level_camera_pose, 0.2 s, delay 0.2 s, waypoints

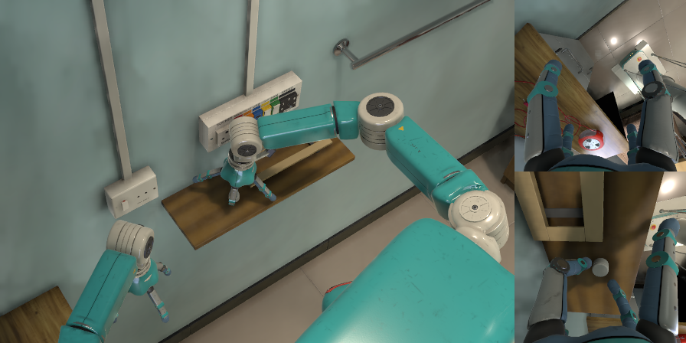R 16 1400 939, -8 100 1, -18 0 -98, 37, tips 0 -25 123, 92 0 112, 0 25 123, -96 0 109. L -172 1322 627, 0 100 0, 68 0 73, 126, tips 0 73 123, 73 0 123, 0 -73 123, -73 0 123. Base. Camera 1431, 4 81 58, 100 -5 0
R504850485492600501482500402037t500500500i500500500m500500500r500500500 L457830407500600500568500573126t500500500i500500500m500500500r500500500 B500500500

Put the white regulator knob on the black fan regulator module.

R504853485493600502481500402037i504500497
